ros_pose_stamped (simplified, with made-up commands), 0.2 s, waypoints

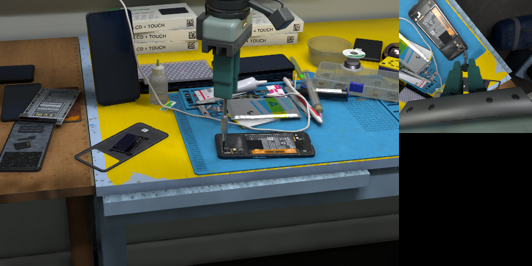R 645 -105 133, 0 0 -100, -54 -84 0, 15. Camera 412 -1023 584, 18 85 -49, 98 -20 1
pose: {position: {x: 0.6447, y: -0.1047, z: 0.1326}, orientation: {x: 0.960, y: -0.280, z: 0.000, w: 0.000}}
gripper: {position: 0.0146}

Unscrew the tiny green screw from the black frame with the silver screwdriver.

pose: {position: {x: 0.6447, y: -0.1041, z: 0.1453}, orientation: {x: 0.906, y: -0.424, z: 0.000, w: 0.000}}
gripper: {position: 0.0077}
